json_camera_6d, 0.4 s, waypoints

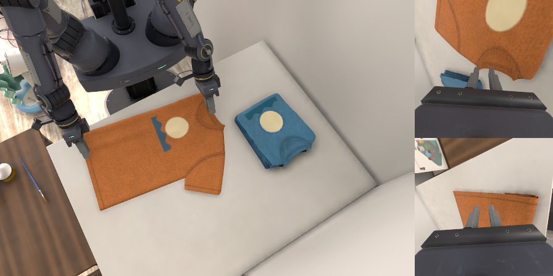R -396 45 1037, 17 75 64, -33 -57 76, 22. L 12 -104 1105, 17 75 64, -33 -57 75, 22. Base. Camera 1880, 2 -37 -93
{"right": {"position": [-0.396, 0.045, 1.037], "rotation": [-0.928, 0.338, -0.154, -0.331, -0.565, 0.756], "gripper": 0.022}, "left": {"position": [0.012, -0.104, 1.105], "rotation": [-0.929, 0.339, -0.151, -0.330, -0.571, 0.752], "gripper": 0.022}, "base": [0.000, 0.000, 0.000]}

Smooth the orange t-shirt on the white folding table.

{"right": {"position": [-0.371, 0.134, 1.026], "rotation": [-0.923, 0.353, -0.153, -0.384, -0.828, 0.408], "gripper": 0.050}, "left": {"position": [0.032, -0.018, 1.094], "rotation": [-0.925, 0.344, -0.159, -0.379, -0.831, 0.407], "gripper": 0.050}, "base": [0.000, 0.000, 0.000]}
